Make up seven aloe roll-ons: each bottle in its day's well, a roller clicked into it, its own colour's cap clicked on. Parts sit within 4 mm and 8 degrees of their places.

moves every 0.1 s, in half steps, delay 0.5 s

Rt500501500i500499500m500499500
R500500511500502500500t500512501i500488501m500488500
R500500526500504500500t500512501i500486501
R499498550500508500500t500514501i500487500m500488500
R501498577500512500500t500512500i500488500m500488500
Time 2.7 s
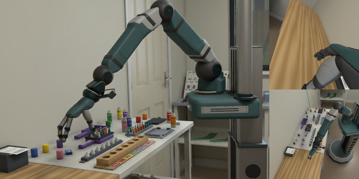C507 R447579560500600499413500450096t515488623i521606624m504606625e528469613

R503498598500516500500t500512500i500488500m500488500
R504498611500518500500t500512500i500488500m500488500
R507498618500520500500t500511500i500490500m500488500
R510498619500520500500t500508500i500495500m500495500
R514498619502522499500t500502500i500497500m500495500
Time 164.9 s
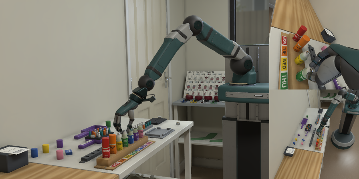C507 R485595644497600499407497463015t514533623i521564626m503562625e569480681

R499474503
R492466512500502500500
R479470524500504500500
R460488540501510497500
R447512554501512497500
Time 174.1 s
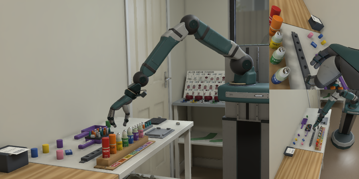C507 R476594669500600500402500479031t515524624i521570626m504570625e566480692

R501530502
R500520500
R500512500
hold
hold
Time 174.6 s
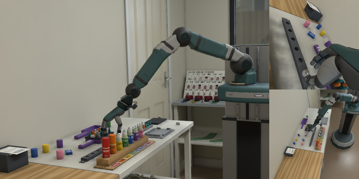C507 R468609677501600500401501485031t515524624i521570626m504570625e557494695

hold
R500500500501500502500t500511501i500488500m500488500
hold
R500500500501500502500t500503500i500497499m500499500
Rt501508498i500494498m500498499
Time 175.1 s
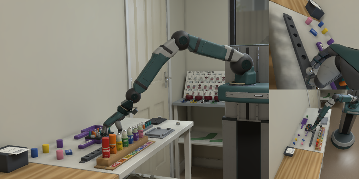C507 R468614677501600500401501485031t515524624i521570626m504570625e556497694

Rt502518493i500487495m500495497
R500500500500500500500t503527489i499481493m500490496
Ri499481493
Rt504524490i498480492m500492497
R500498500
R502486499
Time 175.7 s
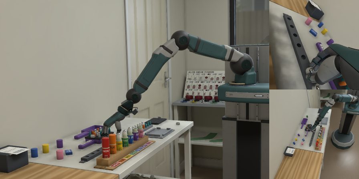C507 R468614677499600500401499484015t515532624i521562625m504562625e556497694

R502472499
R500448500
R502432499
R516420496
R535424490501498502500
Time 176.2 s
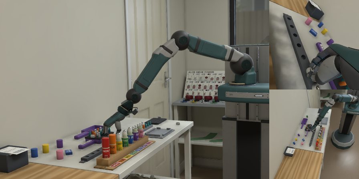C507 R468614677499600500401499484009t514535623i521561625m504559624e556497694

R560434484499496503500
R578450479499494503500
R586464478500492500500
R586474478500492500500
R574486481500494500500
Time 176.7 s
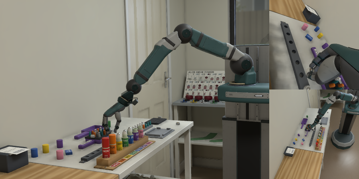C507 R469602677499600500401499484010t514535624i520561625m503558624e561487695

R558500483499494498500
R536510487
R517516493
R506510498
hold
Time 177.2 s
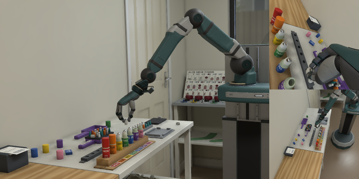C507 R488588672497600499402497479010t514535624i520561625m503558624e574470694

hold
hold
R497512499
R497524499500498500500t503526489i500479491
R499528498
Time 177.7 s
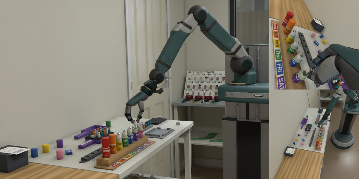C507 R497589669497600499403497477010t514535624i520561625m503558624e577468693

R500524500
R500522500500500500500
R500520500
R500524500
R500530500
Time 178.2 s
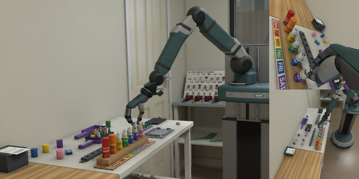C507 R497593669498600500403498476010t514535624i519561625m503559624e576469692

R500532500t505528488i502480492m501493497
R502528499
R503518501
R502506499
R501498497
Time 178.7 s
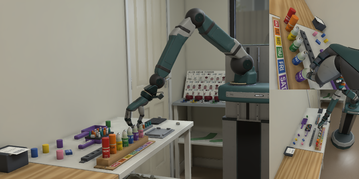C507 R496595669496600499403496476010t513534624i518560625m503558624e573471692

R499492498
R499490498
R499490498
Rt506525489i495482493m501490496
hold
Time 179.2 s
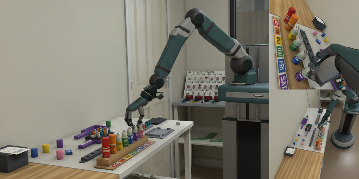C507 R497595669497600500403497476008t515536623i525559625m504559625e573471692

hold
Rt505520492i498483493m501492496
Rt504514495i499487495m501495497
Ri499488495
Rt503514495
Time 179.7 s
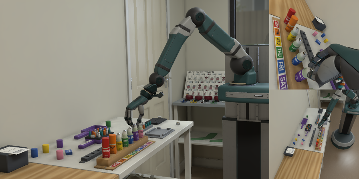C507 R496594669498600500403498476009t513536623i523560625m504560625e574470692

Rt503516494i499486494
Rt502517494i499485495m501494498
Rt502515495i499487496m501495498
R500502500t501506498i499495498m500498499
R500508500t500499500i500501500m500501500
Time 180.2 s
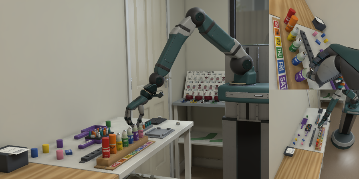C507 R496594669498600500403498476010t515535623i521561625m504559625e574470692

Rt500497500i500503500m500503500
Rt500496500i500505500m500505500
Rt501491500i499509500m500509500
Ri499506500
Rt501494501i500503500
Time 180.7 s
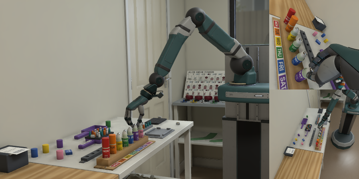C507 R496594669498600500403498476010t514535623i522561626m504560625e574470692

hold
hold
R501488502
R499472503
R486466512500502500500
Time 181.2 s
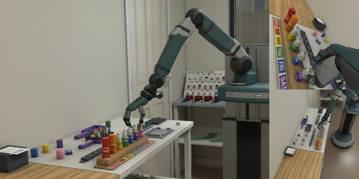C507 R496595669498600500403497476028t515526624i521570626m504568625e574471692

R469472524500506500500
R446496542499510498500
R429522553499514498500
R421544560501514497500
R422554562501514497500
R440564548501510497500
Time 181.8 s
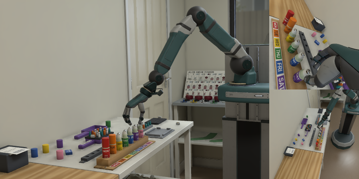C507 R496591670497600500403497476031t515523625i521570626m504570625e576469693

R463572532500506500500
R483568516
R494556507
R499540503
R500528500
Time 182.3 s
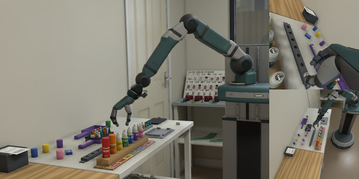C507 R478596683500600500401500487031t515523625i521570626m504570625e566479698

R500516500
hold
hold
hold
Rt500511500i500490500m500491500
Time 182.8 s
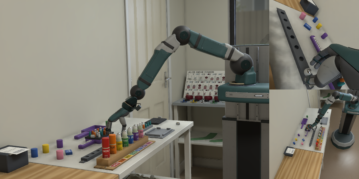C507 R473612687500600500400500490031t515523625i521570626m504570625e558492699

Rt500504499i500497499m500499500
R500502500t501513497i499491498m501496499
Rt500504500i500495500m500495500
Rt499501501i500498501m500496501
Rt499495501i500503501m500496501
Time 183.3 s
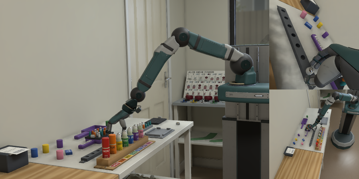C507 R473614687500600500401500490031t515524625i521570626m504570625e557493699

Rt500504499i500496499m500499500
Rt502517495i499487496m500495497
Rt503527490i499481493m500492496
R503496501t502519493i499486495m500495497
R501486502i499486495m501495498
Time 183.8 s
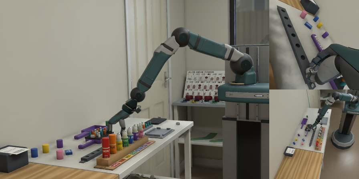C507 R473614687500600500401500490015t515532624i521562626m504562625e557493699

R500470500t502517494
R500448500
R502428499
R516422498499500503500
R536424494
